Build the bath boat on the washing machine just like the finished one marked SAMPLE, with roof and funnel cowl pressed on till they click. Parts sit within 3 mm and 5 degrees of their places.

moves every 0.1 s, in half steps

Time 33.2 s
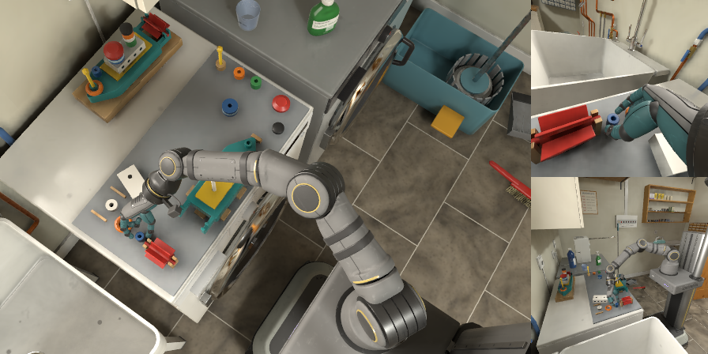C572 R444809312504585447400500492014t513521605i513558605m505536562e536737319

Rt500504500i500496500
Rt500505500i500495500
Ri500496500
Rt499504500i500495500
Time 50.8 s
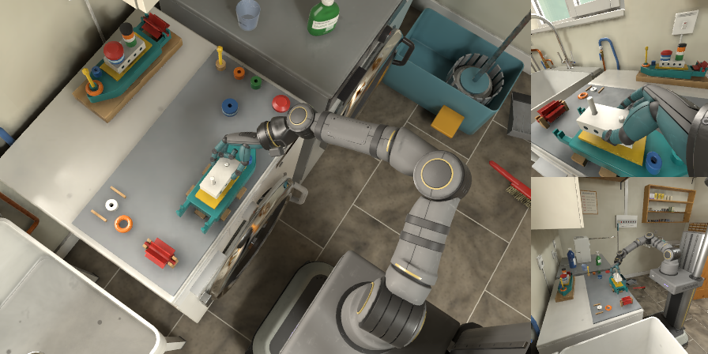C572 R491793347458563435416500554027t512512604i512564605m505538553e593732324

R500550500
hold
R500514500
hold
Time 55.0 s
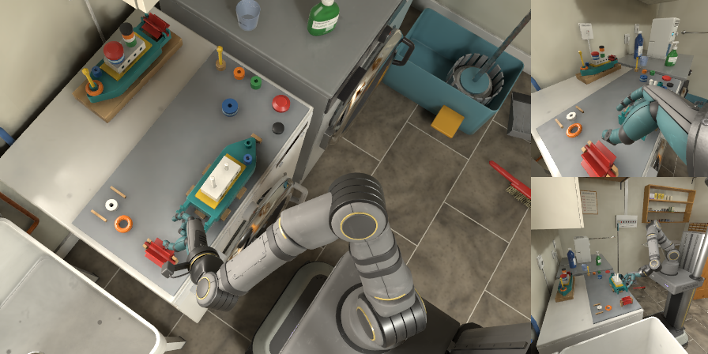C572 R464785307433571521532502595027t513512605i513567605m505537562e544706302

R465558443503548495500
R472552451503540495500
R481540467502528497500
R488528481
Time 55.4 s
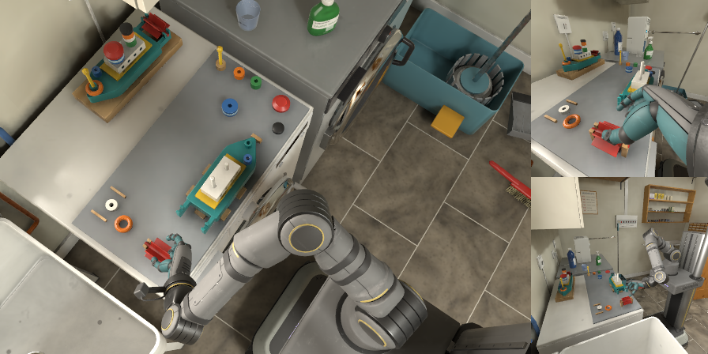C572 R460793300441572536552500586027t513512605i513567605m505537562e527718298

hold
R499506497
hold
hold
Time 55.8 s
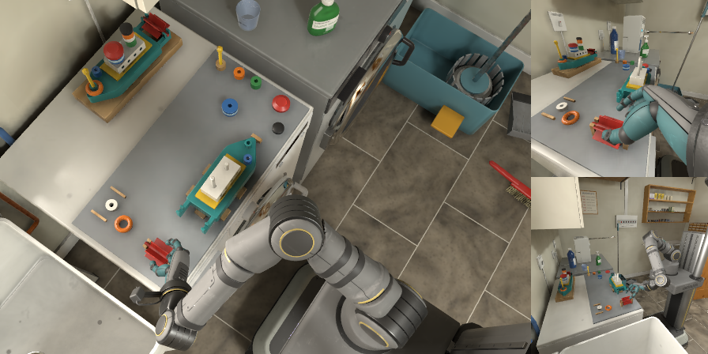C572 R459796299443572538555500583027t513512605i513567605m505537562e524720297

R497514505e494514506
R495528508e489524507
R495540508
R496540507501500503500
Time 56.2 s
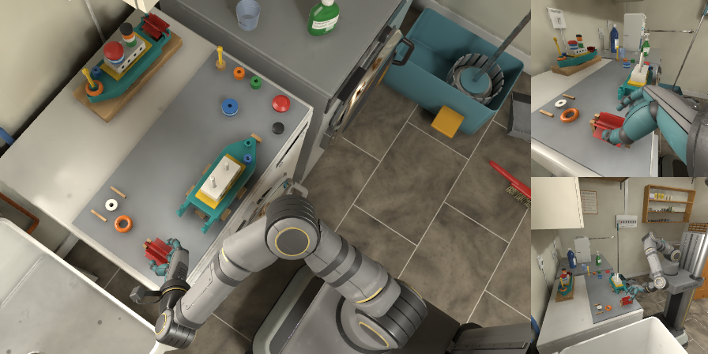C572 R458800300443572538556500583027t513512605i513567605m505537562e523723298

R498528503
hold
R500504500500500500500
Rt500503500i500497500
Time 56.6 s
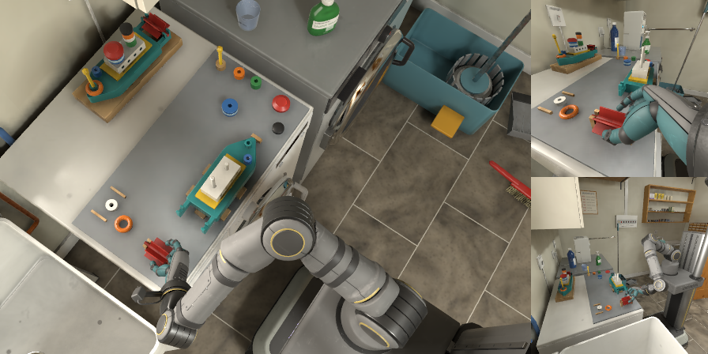C572 R458803300442572539555500583027t513512605i513567605m505537562e522725298

Rt500505500i500495500
Ri500495500
R501500503t500505500i500495500
Rt500504500i500495500
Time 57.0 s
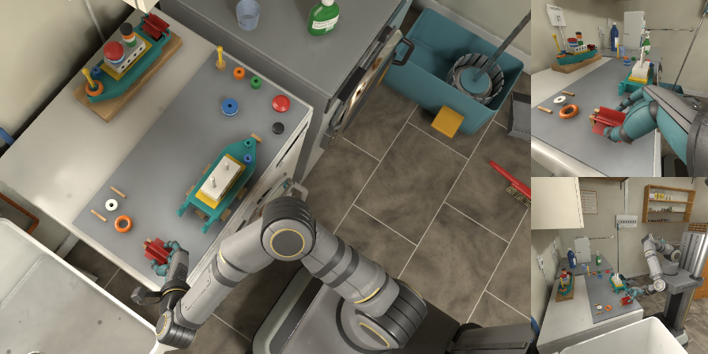C572 R458803300442572539555500583019t513518605i513561605m505537562e522725298

Rt500504500i500495500
Rt500504500i500495500
Rt500504500i500495500
Rt500505500i500495500
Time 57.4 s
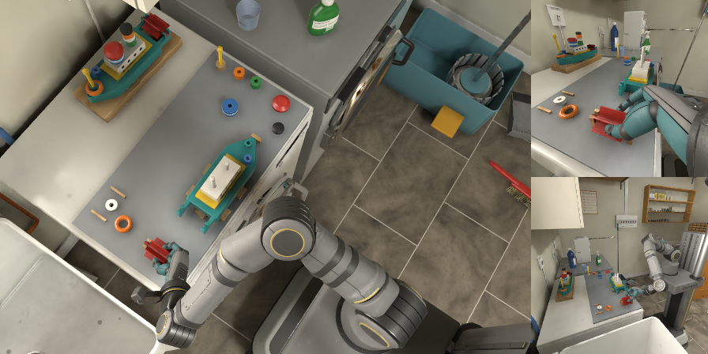C572 R458803300442572539555500583012t513522605i513555606m505537562e522725298

Rt500505500i500495500
Rt500505500i500494500
Rt500502499i500496499
Rt500506498i501493497m500500498
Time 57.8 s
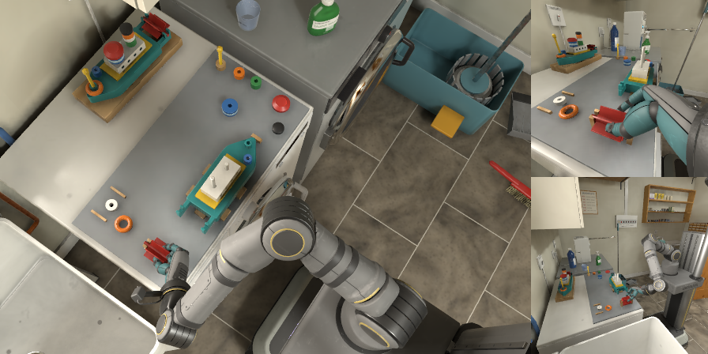C572 R458803300442572539556500583009t513524605i513552606m505537562e522725298

Rt501508497i502491496m500500497
Rt501510497i502491497
Rm500500497
Rt500508498i501491498
Rm500500497
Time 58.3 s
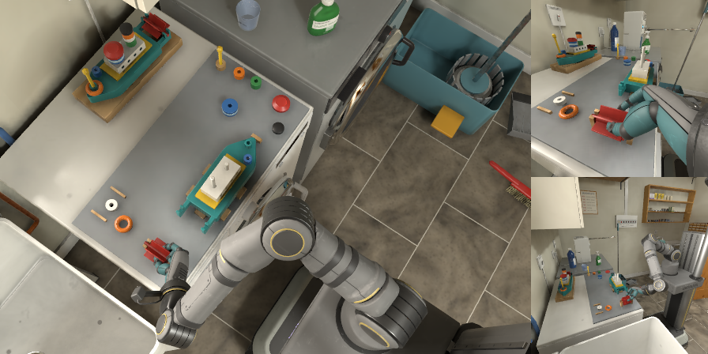C572 R458803300442572539556500583006t513526604i513552605m506537558e522725298

Ri501490497
Rm500500497
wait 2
R503476502m500500498
R508454510
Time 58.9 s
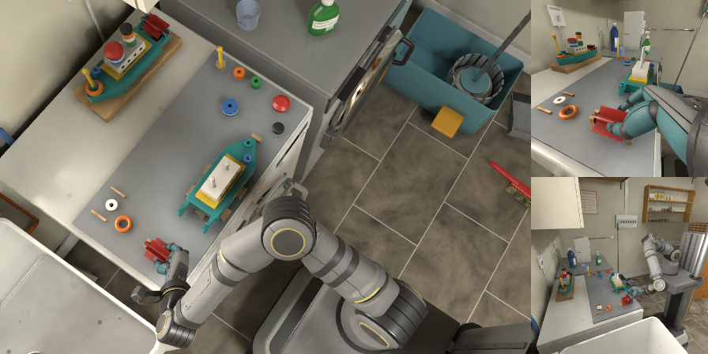C572 R458802300442572539555500583006t513526604i513551605m506537554e522725298

R530436535
R556436564
R578450590e594430538
R589470599e598440536
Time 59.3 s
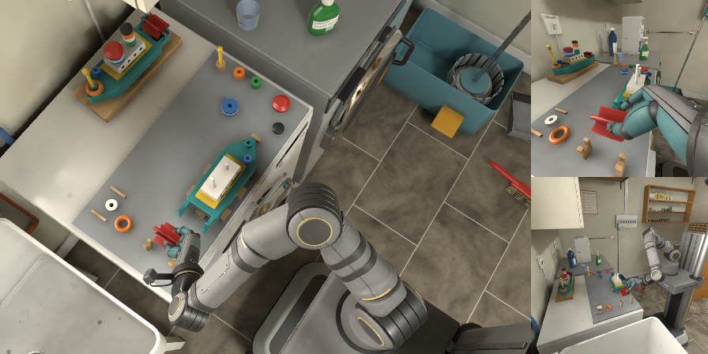C572 R466793309442572538555500583006t513526604i513550605m506537553e531716301

R578492587e578460530
R556508564
R533518537
R516518520
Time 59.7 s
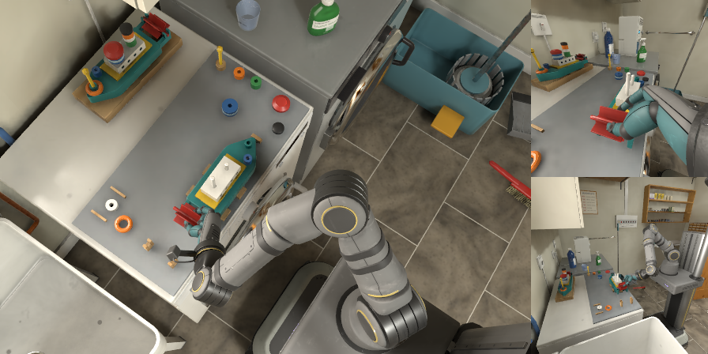C572 R475793319442572539555500583006t513526604i513550605m506537553e541711305

R507514507
hold
Rt501509498m500501500
hold
R499500502
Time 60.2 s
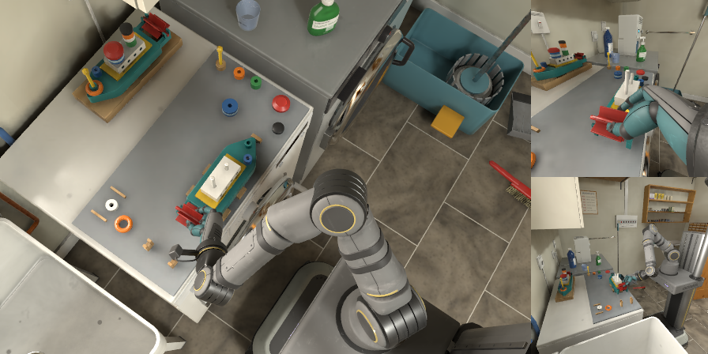C572 R476795319442572539555500583006t513526604i513550605m506538553e541711306

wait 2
R502502501501502503500
R502504501
R502508501502504504500
R502508501502504504500
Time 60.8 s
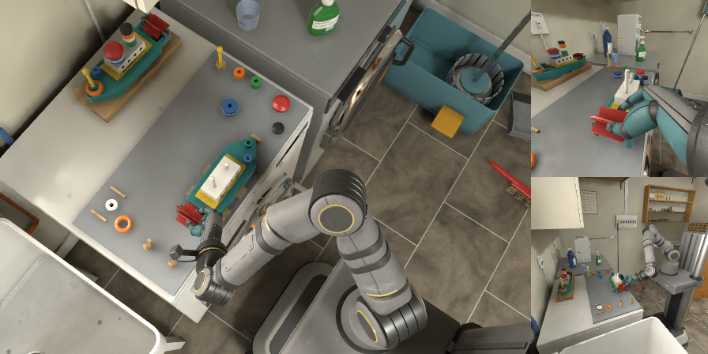C572 R476795319442571539556500583006t513526604i513550605m506538553e541712306

R502510501
R502512501
R502512501
R502514501
